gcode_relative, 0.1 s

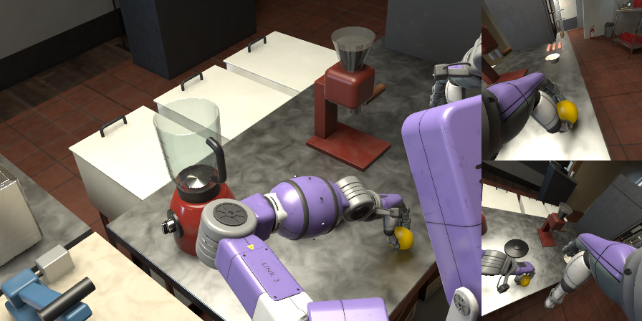R 482 -50 409, 0 0 -100, 100 0 0, 96, tips 15 -12 123, 21 106 124, 4 106 125, -13 107 122. L 536 -14 64, -14 -32 -94, -87 50 -4, 44, tips 15 -16 124, 21 -75 125, 4 -75 126, -12 -69 122. Camera -298 280 977, 78 4 -62, -2 -100 -9

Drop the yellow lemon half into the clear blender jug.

T1 G91 G1 X0.0 Y0.1 Z0.0
T2 G91 G1 X3.5 Y14.8 Z18.0 A0.0 B0.3 C1.8 S30.3
